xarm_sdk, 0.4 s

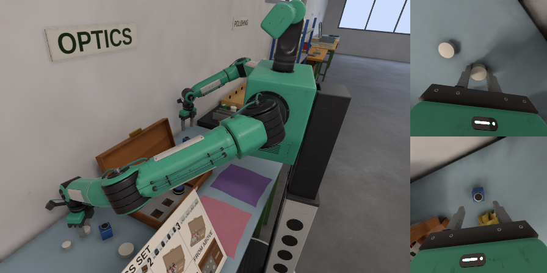R 553 -391 130, 1 0 -100, -34 -94 -1, 68. L 663 396 13, 0 -1 -100, 35 -94 0, 37. Base. Camera 46 898 829, 25 -84 -48, -95 -32 6
right.set_servo_cartesian([553.1, -390.5, 130.0, -179.7, -0.3, -19.7])
right.set_gripper_position(524)
left.set_servo_cartesian([663.4, 396.0, 12.5, 179.8, 0.3, 20.3])
left.set_gripper_position(284)
base.move(0.0, 0.0, 0.0)

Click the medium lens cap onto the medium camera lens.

right.set_servo_cartesian([553.1, -390.3, 130.2, -179.6, -0.3, -19.7])
left.set_servo_cartesian([661.5, 396.2, 46.9, 179.8, 0.3, 20.3])
left.set_gripper_position(209)
base.move(0.0, -0.1, 0.0)
